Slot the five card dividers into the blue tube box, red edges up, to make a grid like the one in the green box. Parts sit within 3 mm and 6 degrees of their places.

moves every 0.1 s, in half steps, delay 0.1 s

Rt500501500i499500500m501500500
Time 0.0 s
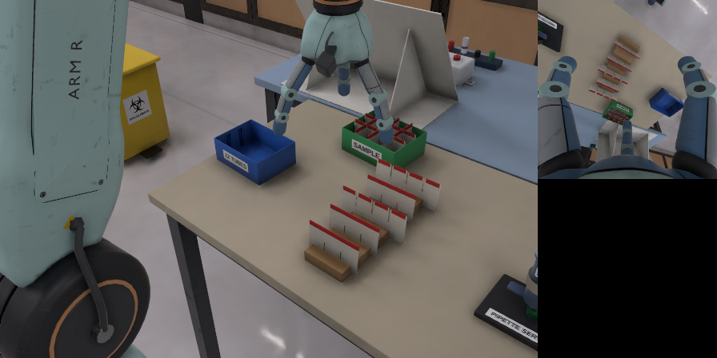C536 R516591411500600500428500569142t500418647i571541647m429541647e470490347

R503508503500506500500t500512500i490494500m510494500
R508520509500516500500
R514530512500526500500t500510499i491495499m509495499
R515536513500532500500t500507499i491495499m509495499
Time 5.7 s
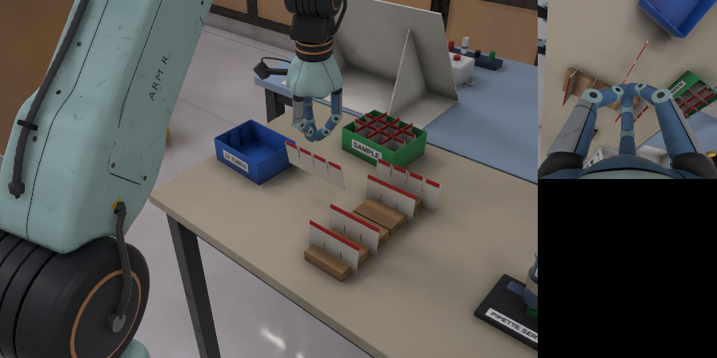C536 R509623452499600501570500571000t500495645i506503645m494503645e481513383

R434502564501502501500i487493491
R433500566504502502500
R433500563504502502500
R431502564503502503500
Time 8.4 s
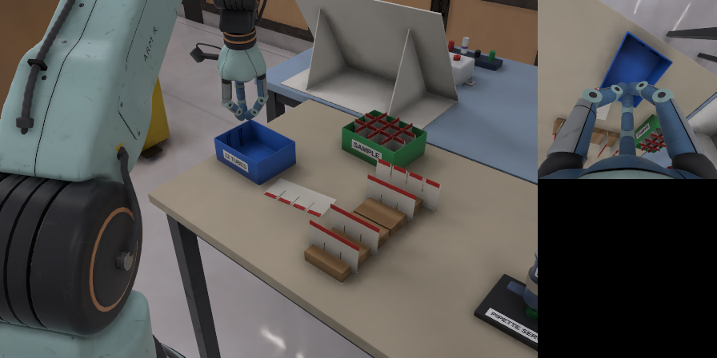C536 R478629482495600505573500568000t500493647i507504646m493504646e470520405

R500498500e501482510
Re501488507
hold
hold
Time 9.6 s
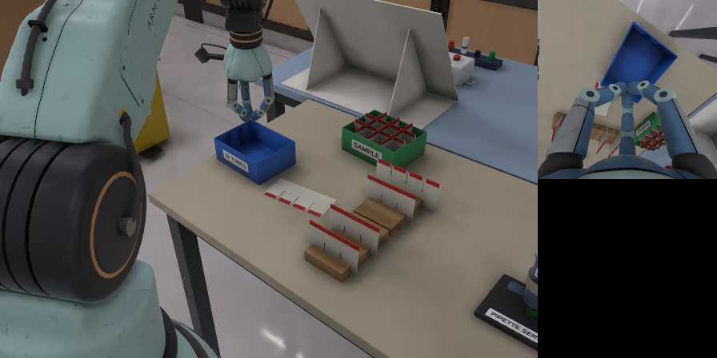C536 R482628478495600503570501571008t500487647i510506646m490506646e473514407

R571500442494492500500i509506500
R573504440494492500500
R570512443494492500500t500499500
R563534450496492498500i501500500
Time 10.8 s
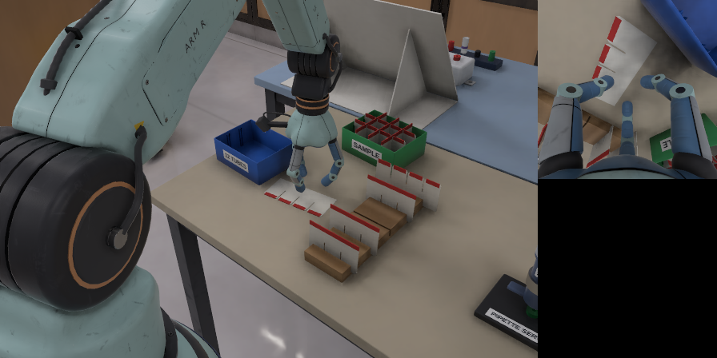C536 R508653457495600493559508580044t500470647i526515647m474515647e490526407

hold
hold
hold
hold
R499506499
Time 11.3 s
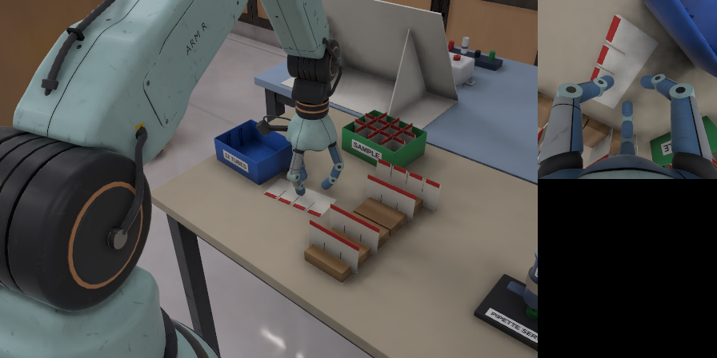C536 R509655457495600494559508580044t500470647i526515647m474515647e490527407

R500510497500498500500
R500512497
R500510500
hold
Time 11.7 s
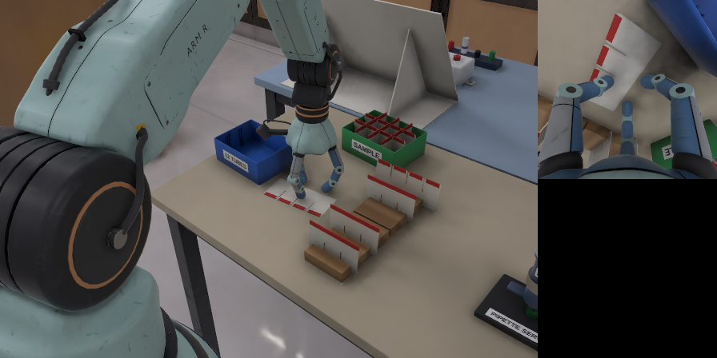C536 R509656456495600494559508581044t500470647i526515647m474515647e490528407

Rm500501500
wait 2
R495504494i501501500
R488504487
R481504480500502500500i501501500
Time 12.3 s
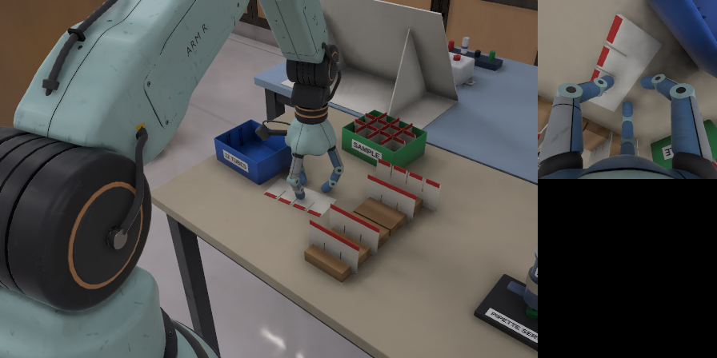C536 R508656456496600494559507581044t500470647i526515646m474516646e490527407

R475504474500504500500
R470504468499506501500
R467502465
R466502463499504501500i501499501m498499501
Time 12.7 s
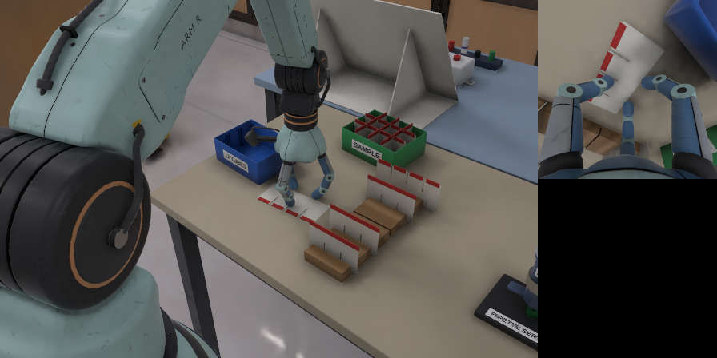C536 R502656450496600494561507579044t500470647i526516646m475516646e488523406

R466502463499506501500
R466502463499506501500m498498501
R466502463499504501500i501498500
R466502463499504501500m499498500
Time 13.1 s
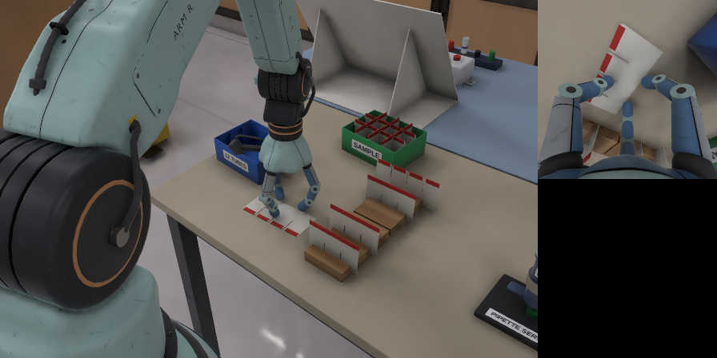C536 R495656442495600494564507577045t500470647i526516647m474516647e486518405

R466502463499506501500
R466502463
R466502463500504500500
R466502463500506500500
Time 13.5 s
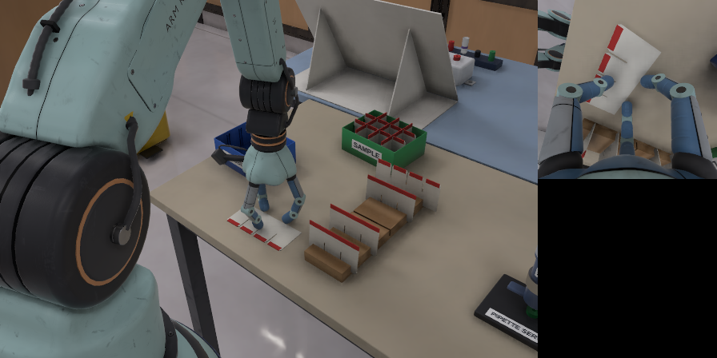C536 R488656434495600494566507575044t500470647i526515647m474514647e483514404

R466502463m499500500
R467502465499504501500
R470502468499504501500
R474502472i501500500
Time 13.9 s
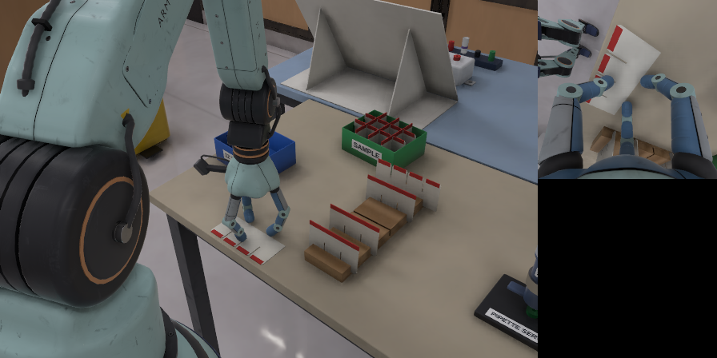C536 R481656427495600495569507572044t500470647i526514646m473515646e480511403

R479502481499502501500
R486502488i500501501m500500501
R495502494
R497502497
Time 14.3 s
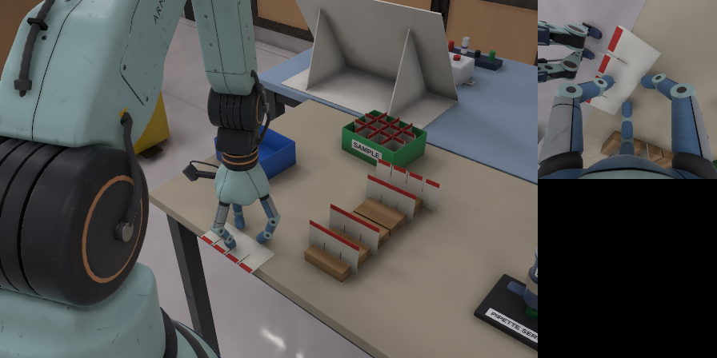C536 R477656423495600495570508571045t500470647i526515647m473515647e478510403

hold
Ri500499500
hold
Rm500500499
R500502500
R501498501i500499500
R501494499503504500500
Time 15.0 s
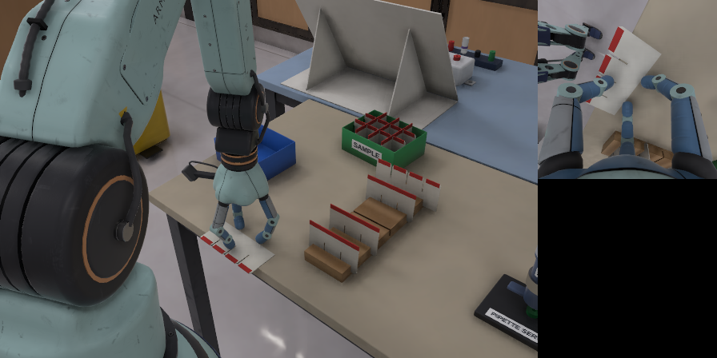C536 R477656423495600494569508572045t500470647i526516647m474515646e478510402

R499488493511510498500
R496488487517514495500
R492492483520516495500
R488494481521518494500
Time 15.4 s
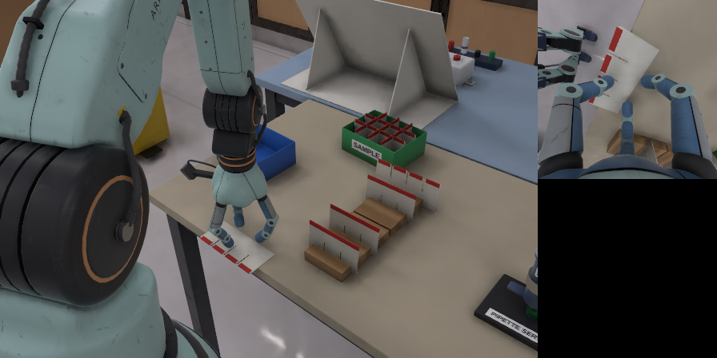C536 R477654422496600502574501567045t500470647i526515647m474515646e477506400

R488494481520516489500
R488494481519512485500
R485498481518508484500
R485502484516506482500
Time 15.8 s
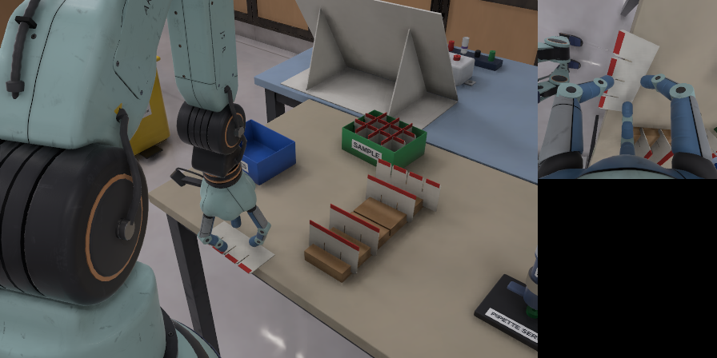C536 R475653418505598517581486557045t500470647i526515647m474515646e474504399

R485504487515502481500
R486506488515500478500
R488510490515498475500
R489512494514494474500
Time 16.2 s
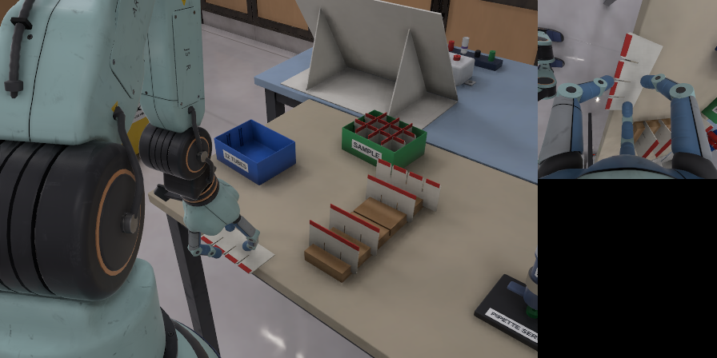C536 R472653415520594528579468553045t500470647i526515647m474515646e466507404

R489512497514492471500
R490512498515490469500
R492514500514488468500
R496512501514490468500
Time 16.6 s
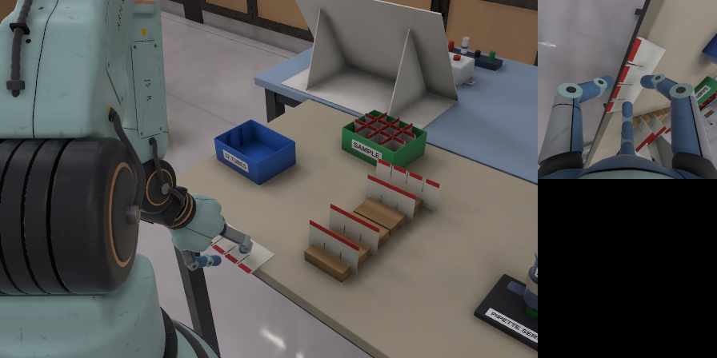C536 R471655415537584540566446552045t500470647i526515647m474515646e453518411

R498508504514492474500
R503504506511494482500
R508502509505498490500
R508500509
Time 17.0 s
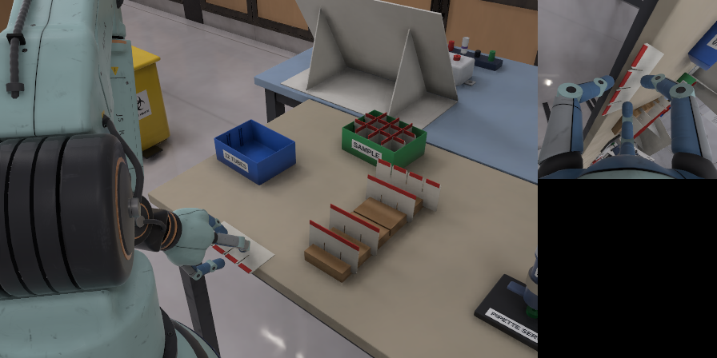C536 R471656416549572550551430550045t500470647i526515647m474515646e442530416

R505500506
hold
hold
hold
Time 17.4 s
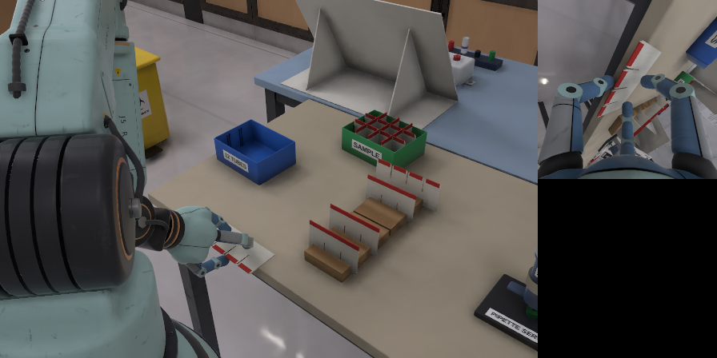C536 R472656417550571550550429550045t500470647i526515647m474515646e443530416

R500494497500498500500t500505500i495497500m503498501
R502490496
R500486497500498500500t500505500i495497500m504498500
R499482499t500505500i495497500m505497500
R500480500t500505500i495497500m505497500
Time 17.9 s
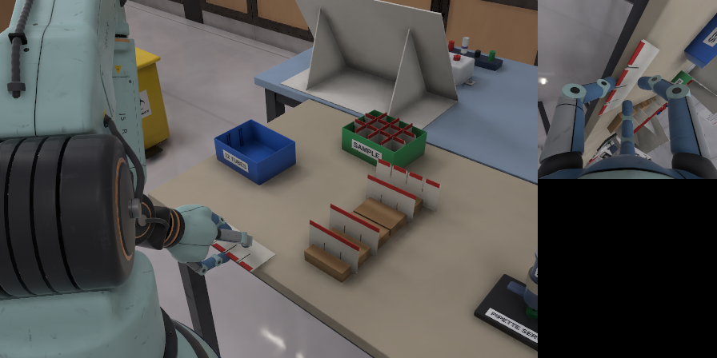C536 R472655416549571551549429551036t500475647i522512647m476514647e443529415

R501482501t500505500i495497500m505497500
R504484504t500505500i495497500m505497500
R504486504t500505500i495497500m505497500
R504490504t500505500i495497500m505497500
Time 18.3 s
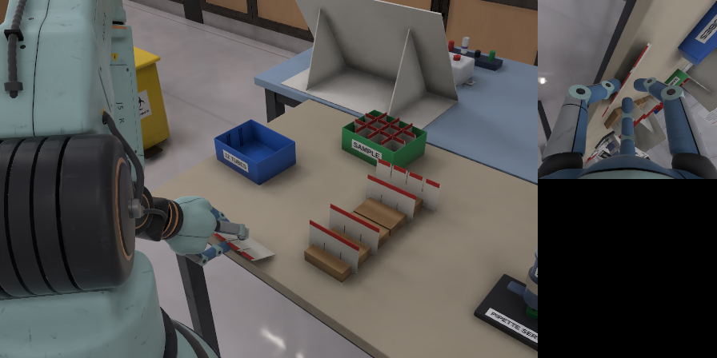C536 R472650417549571551549429551023t500481647i516509647m482510647e444524413

Rt500505500i494497500m505497500
Rt500505500i494497500m505497500
R500500500t500505500i494497500m505497500
Rt500505499i494497499m505497499
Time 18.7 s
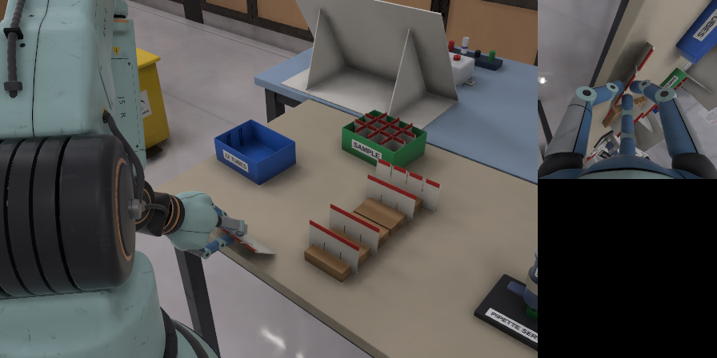C536 R473649417549571551549429551010t500487647i510506647m488507647e445522413

R501498501t500506499i495497499m505497499
Rt500500499i499499499m505497500
Rm505497500
Rt500504498i494496497m504497497
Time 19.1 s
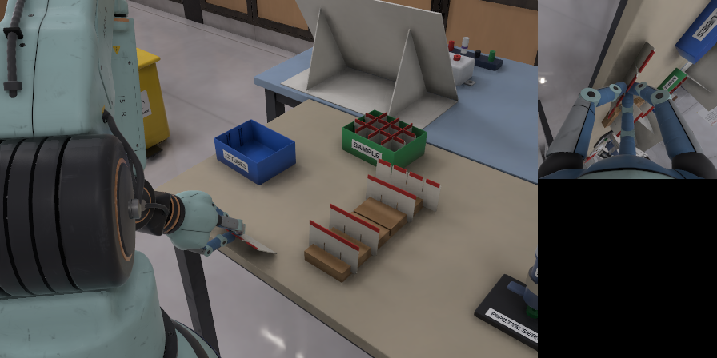C536 R473649418549571551549429551002t500490647i506505648m492505647e445522413

Rt500510496i488493493m509495493
R500498500t500514493i483490489m514492489
R500490500i483490489
R500480503500500503500t500513494
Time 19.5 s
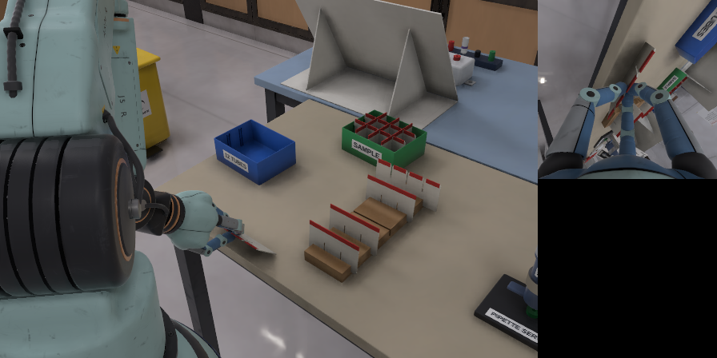C536 R473649418549571551549429551000t500491646i505504647m494504646e445522413

R504462513498506515500t500512494
R508446526499512528500
R513424537502514534500
R513410540502512534500
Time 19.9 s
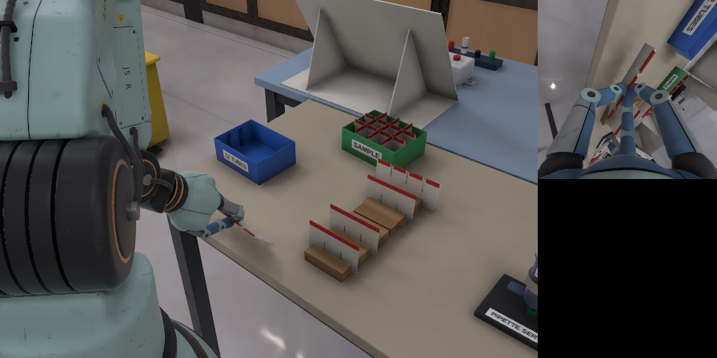C536 R474641421543576548559435549000t500491646i505504647m494504646e452508405

R510402534503510533500
R506410524506508530500
R498440513505506528500
R494470511501504524500
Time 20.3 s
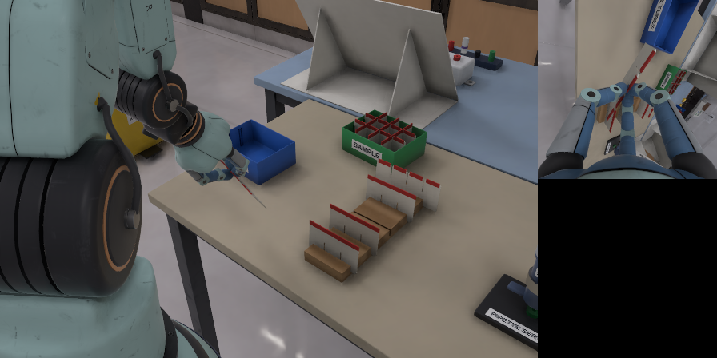C536 R475622428528583548576451541000t500491646i505504647m494504646e462484381

R500488544496500523500
R507496581495498521500
R511500594491494517500
R511498597490492515500
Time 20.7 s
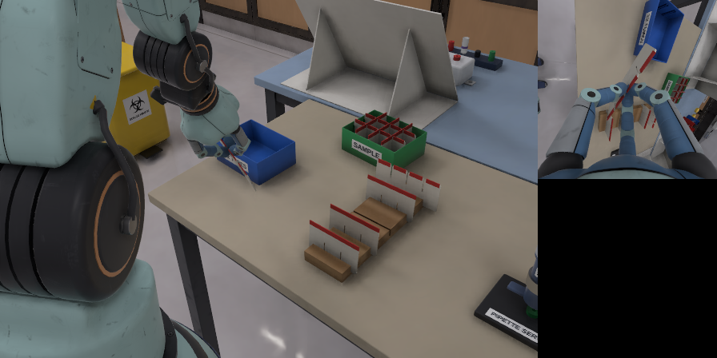C536 R474618437513588546584465541000t500491646i505504647m494504646e466481376

R509496595490490512500
R508498597488488511500
R508498599488488508500
R508498599487488507500
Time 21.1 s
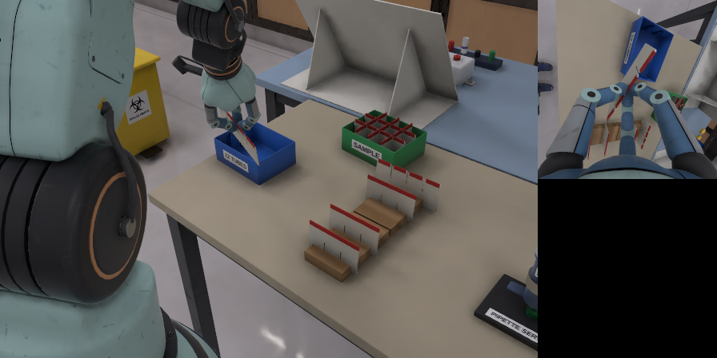C536 R477618458501592539584478550000t500491646i505504647m494504646e469488385

R507510595484486504500
R507522587482486501500
R505536561477488499500
R500542533475488499500
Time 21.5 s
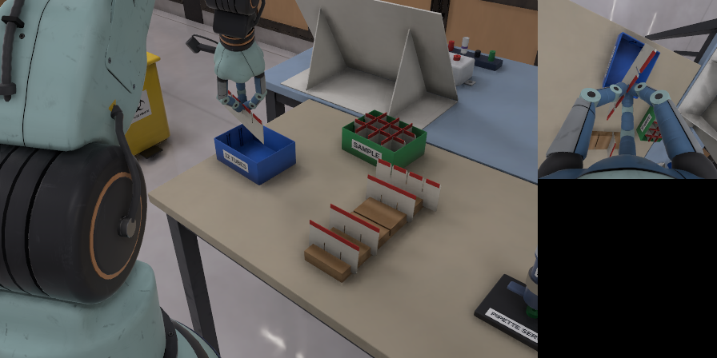C536 R478620478495596526579488560000t500491646i505504647m494504646e471501398

R499534514473490498500
R500522506475492493500
R501510501485494495500
R500504500
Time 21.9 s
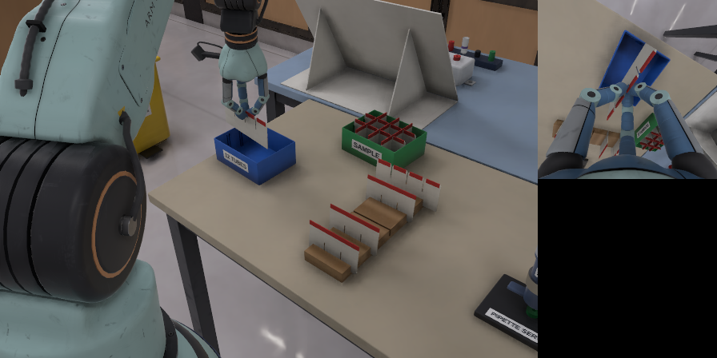C536 R478628482496600506574499568000t500491646i505504647m494504646e471515408

hold
hold
hold
R500506500504500502500
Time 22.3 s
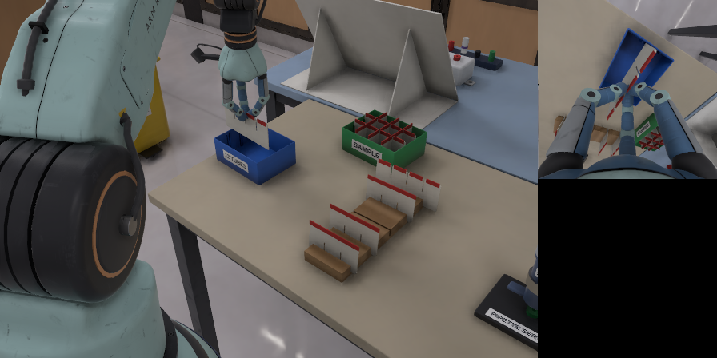C536 R478628482496600504573500569000t500491646i505504647m494504646e471516408

R501510499507500504500
R501512499506500503500
R501514499
R501514499
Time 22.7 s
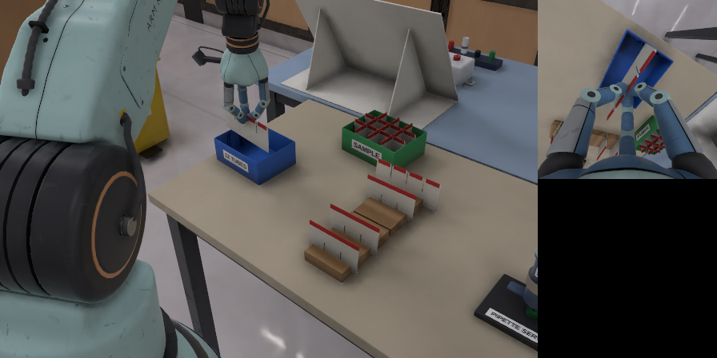C536 R478630482495600507573499569000t500491646i505504647m494504646e471516408

R504512499
R504510499
R500512500499500499500
R497514503497500497500
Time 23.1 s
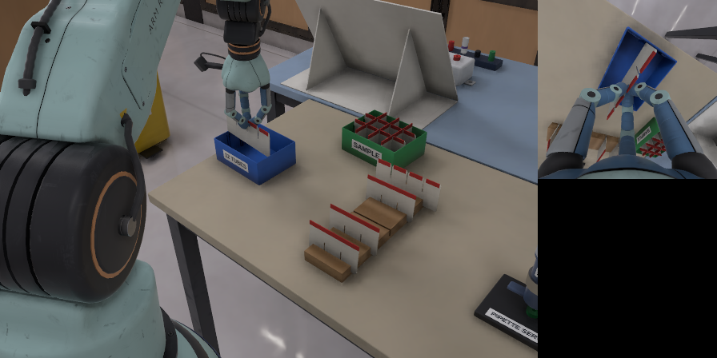C536 R479633481495600507573499568000t500491646i505504647m494504646e472517409

R496516504495500494500
R497520503493500496500
R497524503496500496500
R497526503497500497500
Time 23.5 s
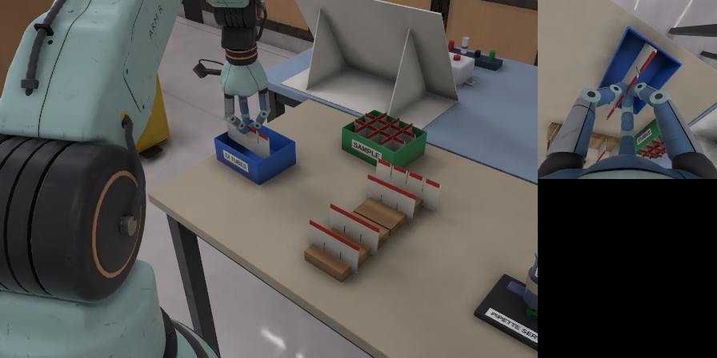C536 R478637482498600504573499569000t500491646i505504647m493504646e471521411

R499526501
R500526500
R500524500
R500516500
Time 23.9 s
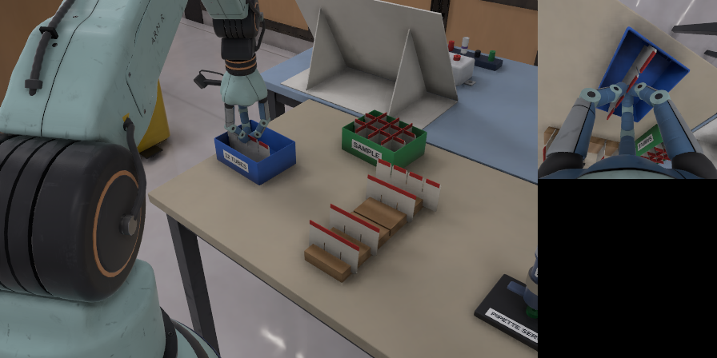C536 R478643482499600502573499569000t500491646i505504647m493504646e470526413

R500512500
hold
hold
hold
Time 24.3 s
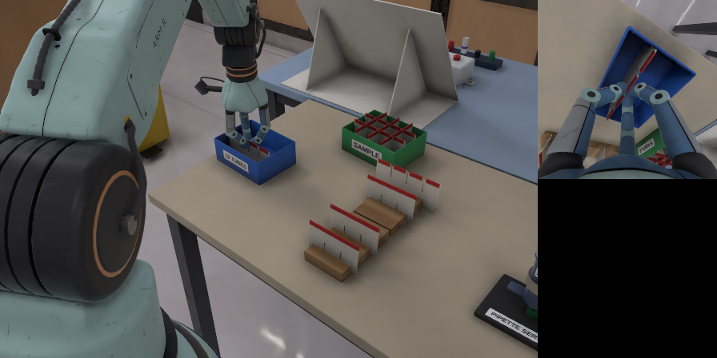C536 R478645482499600502573499569000t500491646i505504647m493504646e470527414

Rt500506497i492495495m507496496
R499502501t500501500i499500500m501500500
Rt500498500i502501500m498501500
R500502500t500496500i504502500m497502500
R500500500t500490499i511505499m492504499
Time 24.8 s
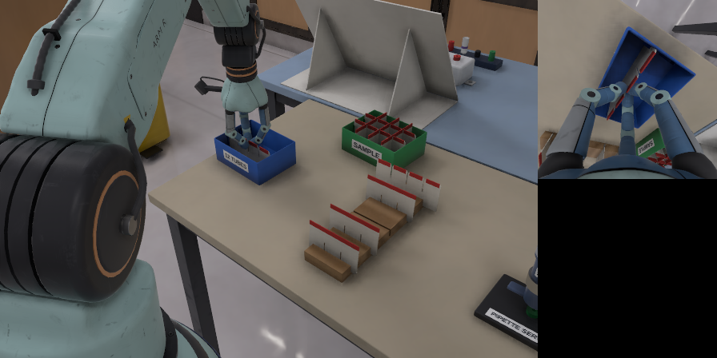C536 R478645482499600502573499569002t500490647i506505648m492505647e470527414

R500494500t500486499i512506499m491505499
R500480500t500492500m492504500
R503468497i505502500
R519456491
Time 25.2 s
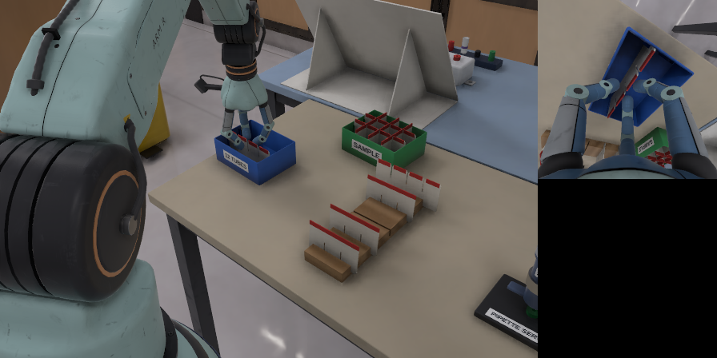C536 R478643482499600503573499569024t500478646i516510646m484510646e470526413

R539448483499498499500t500501500
R560458471
R578474463
R586486461499498501500
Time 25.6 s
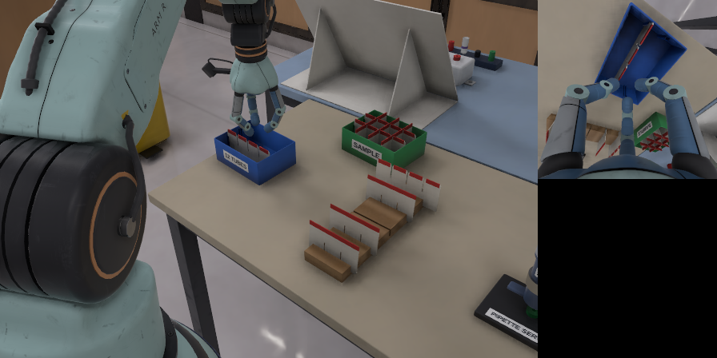C536 R486634479500600502572499569026t500478647i518511646m482510646e474518409

R586494461
R583500461
R585500462499500499500
R588498459499498499500
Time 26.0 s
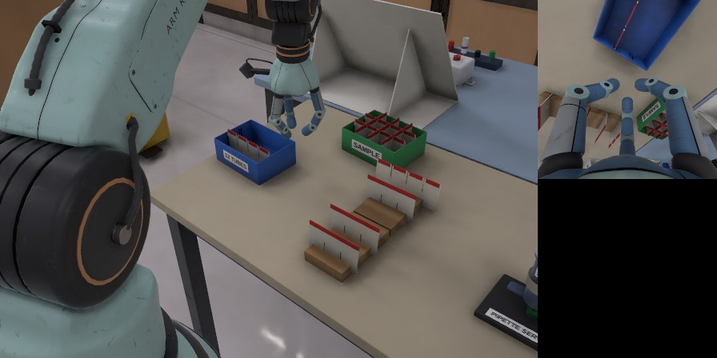C536 R505632470499600502571500570026t500479647i518511646m482510646e484515404

R588500459499498499500
R585500459
R583500461499498499500
R585500462
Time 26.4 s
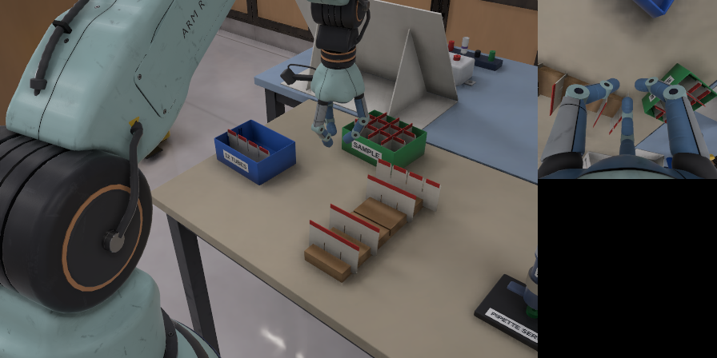C536 R524632461499600501571500571026t500479646i518511646m482510646e494515399

R586502461
R585504459499498499500
R581508463
R563518471
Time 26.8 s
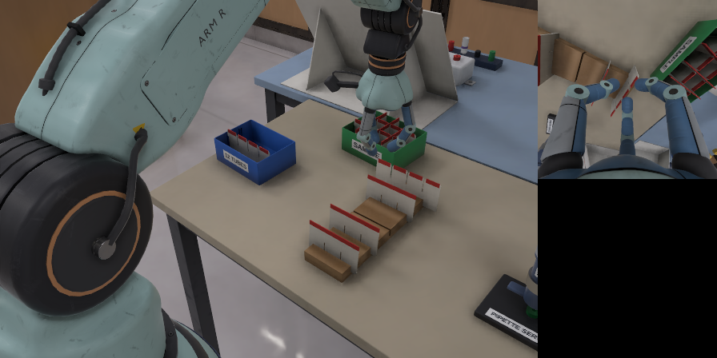C536 R543632452499600501570500572026t500479646i518511646m482510646e503517394

R545524480499500499500
R523524489499498499500
R507518496
R500510500
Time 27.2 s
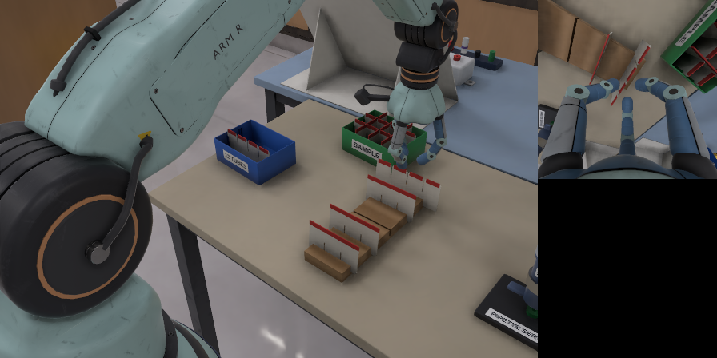C536 R554637447500600500569500572026t500479646i518511646m482510646e509523393

hold
hold
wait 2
R500508500t500505500i496498500m504498500
R500516500
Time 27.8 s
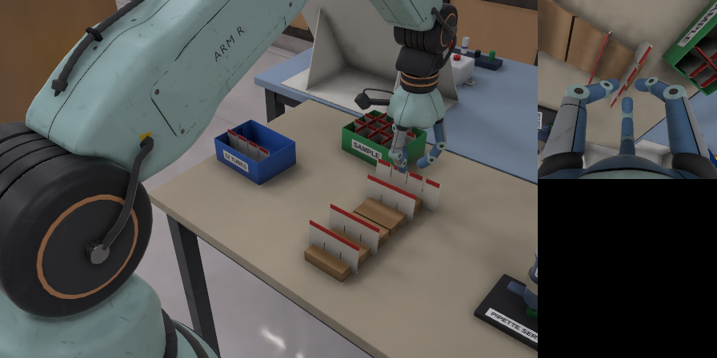C536 R554638447500600500569500573026t500479646i518511646m482510646e509523393

R501522501t500505500i496498500m504498500
R501522501t500505500i496497500m504498500
R499520499t500505500i496497500m504498500
R499512499t500505500i496497500m504497500
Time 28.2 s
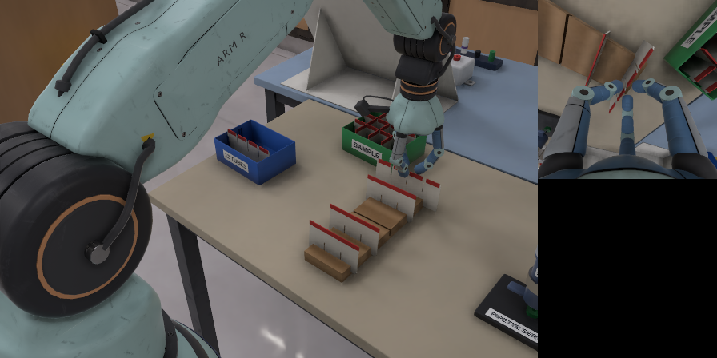C536 R554642448500600500569500573015t500485647i514508646m486508646e510526394

R500506500t500505500i496498500m504497500
R500504500t500505500i496498500m504497500
Rt500503500i496498500m504497500
R500502500t500499500i495497500m505497500
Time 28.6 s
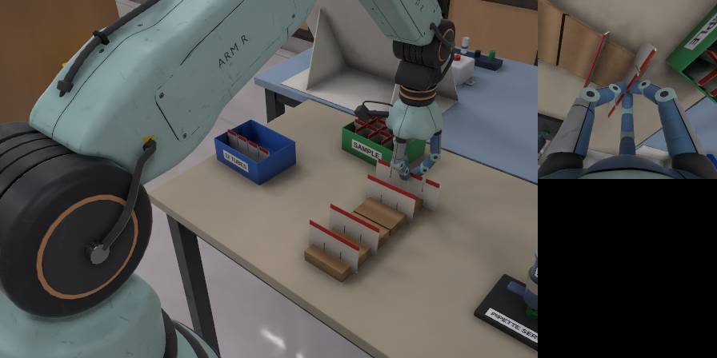C536 R554644447500600500569500573005t500490647i509506647m490506647e510527394

Ri495496499m505496499
Rt500506497i495496496m505496496
R500500500t500512494i490494492m510494492
R500496500t500515492i486492489m515492489
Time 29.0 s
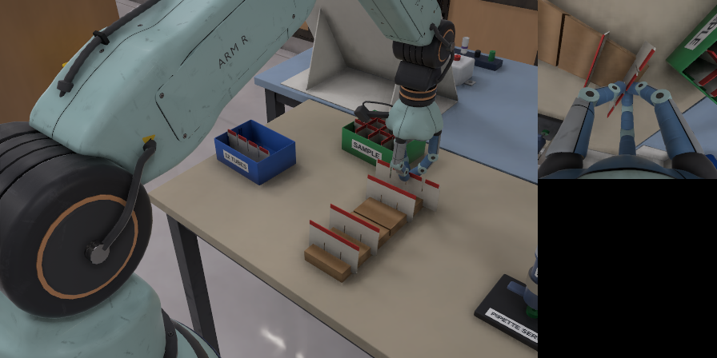C536 R554644447500600500569500573001t500489647i507504647m493504647e510527394

R500488500t500513493
R500472500
R499458501
R491440505
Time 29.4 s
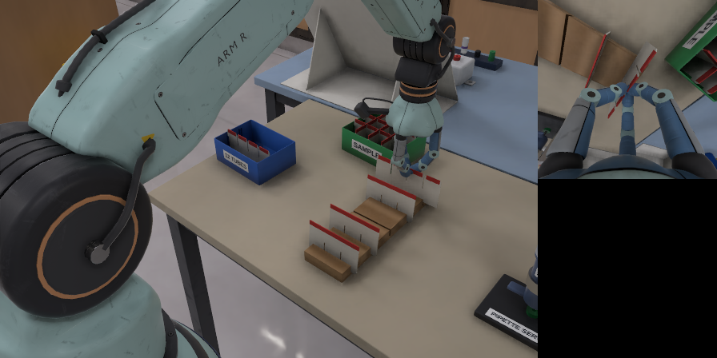C536 R554641447500600500569500573000t500492646i506504646m494504646e510525394

R478428512
R457436524
R438452536501502501500
R426470544
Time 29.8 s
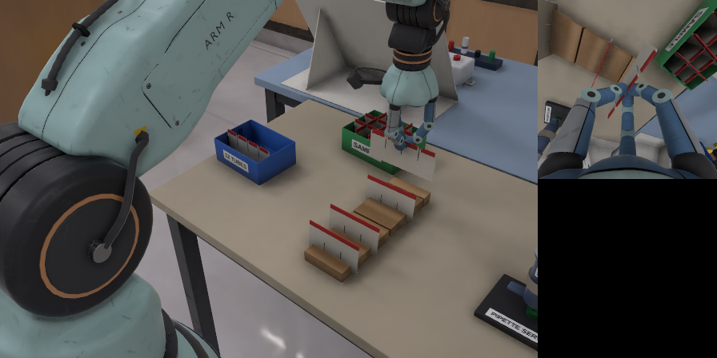C536 R549627450500600501569499573000t500492646i506504646m494504646e505516392

R421484547500502503500
R421494547
R419498548501502501500
R416500548503502503500
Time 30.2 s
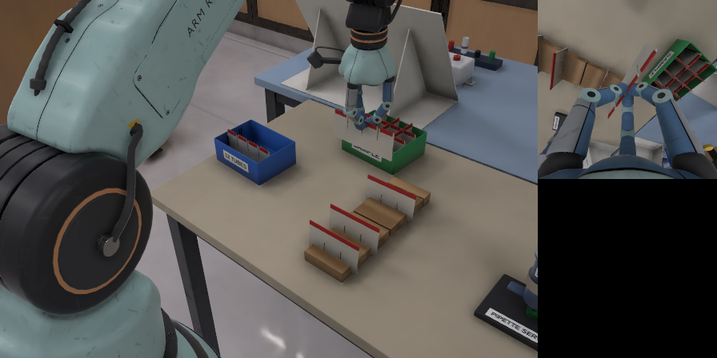C536 R532623460499600501570500571000t500492646i506504646m494504646e496513396

R416500548
R419500548
R421500547503502503500
R418500547
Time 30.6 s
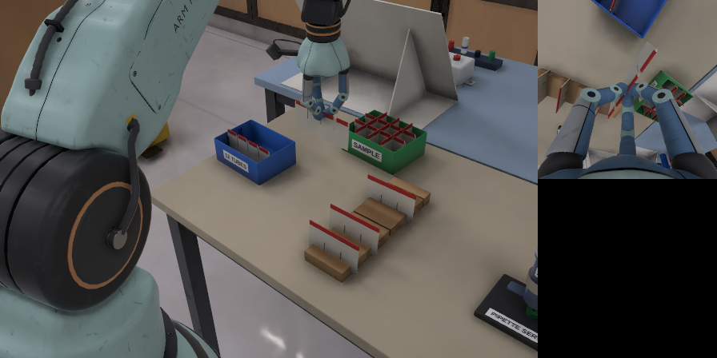C536 R513623471498600502571500571000t500492646i506504646m494504646e487513401

R421500547
R419504548501502501500
R422508545503502503500
R438514536503502503500
